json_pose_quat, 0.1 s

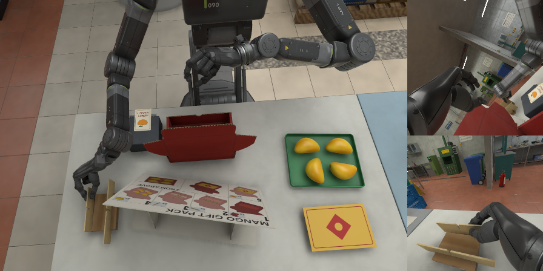R 616 -500 69, 72 -12 -69, -11 -99 5, 0, tips 15 38 124, 25 51 126, 7 53 124, -10 40 60, -21 39 54. L 358 -125 296, 49 -69 -53, 14 66 -74, 23, tips 15 -28 124, 23 -66 125, 6 -66 125, -10 -40 66, -22 -39 60. Base. Camera 799 -111 894, -40 0 -92, 8 100 -3
{"right": {"position": [0.616, -0.500, 0.069], "rotation": [0.047, 0.918, -0.040, 0.392], "gripper": 0.000, "thumb": [0.015, 0.038, 0.124], "index": [0.025, 0.051, 0.126], "middle": [0.007, 0.053, 0.124], "ring": [-0.010, 0.040, 0.060], "little": [-0.021, 0.039, 0.054]}, "left": {"position": [0.358, -0.125, 0.296], "rotation": [0.261, -0.044, 0.873, -0.410], "gripper": 0.023, "thumb": [0.015, -0.028, 0.124], "index": [0.023, -0.066, 0.125], "middle": [0.006, -0.066, 0.125], "ring": [-0.010, -0.040, 0.066], "little": [-0.022, -0.039, 0.060]}, "base": [0.000, 0.000, 0.000]}

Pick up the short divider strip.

{"right": {"position": [0.599, -0.496, 0.088], "rotation": [-0.011, 0.906, -0.042, 0.421], "thumb": [0.017, 0.052, 0.119], "index": [0.022, 0.043, 0.122], "middle": [0.006, 0.047, 0.121], "ring": [-0.010, 0.041, 0.057], "little": [-0.021, 0.040, 0.052]}, "left": {"position": [0.358, -0.125, 0.297], "little": [-0.021, -0.039, 0.059]}}
